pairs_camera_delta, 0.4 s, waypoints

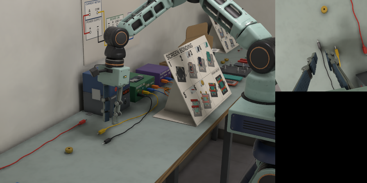R -93 89 1439, -8 97 24, -81 -20 54, 29. Base. Camera 659, 0 -94 -34

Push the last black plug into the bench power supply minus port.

position x=-6 y=+42 z=-2 rotation rx=-0.2 ry=-0.1 rz=+0.3
